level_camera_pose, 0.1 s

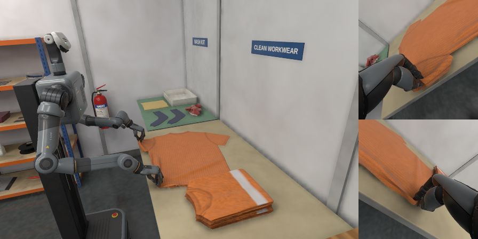R -171 764 987, 19 98 5, 94 -20 27, 0, tips 7 43 122, 23 46 123, 6 59 128, -13 48 121. L -335 738 1445, 0 100 -1, -96 0 -26, 0, tips 15 -40 124, 24 -53 125, 6 -52 125, -13 -48 121. Base. Camera 791, -2 38 92, 100 6 0
R457691497519598505594480527000t500500500i500500500m500500500r500500500 L416684611500600499404500474000t500500500i500500500m500500500r500500500 B500500500

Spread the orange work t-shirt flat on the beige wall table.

R454691496517598505595482527000t515535480i499479488m500476489r501500500 L414684611500600500404500474000t508459477i498525488m500513493
